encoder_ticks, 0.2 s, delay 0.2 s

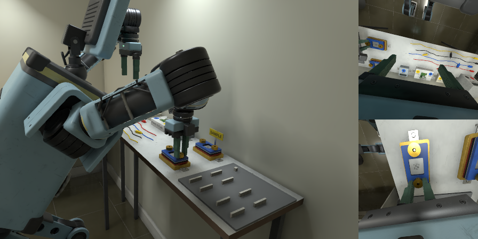R joints -10 133 50 125 113 -72 145, 424 -231 51, 0 0 -100, 99 13 0, 23. L joints 159 22 -74 100 -50 109 -90, 360 63 283, 0 0 -100, 0 100 0, 110. Torso joints 298. Base. Camera -10 -863 402, 53 80 -29, 84 -54 5
1933,3556,2618,3466,3338,1230,3703,23,3862,2295,1201,3189,1477,3285,1026,110,298,0,0,2048

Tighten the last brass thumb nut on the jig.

1948,3565,2598,3466,3347,1244,3824,20,3862,2295,1201,3189,1477,3286,1026,110,298,0,0,2048
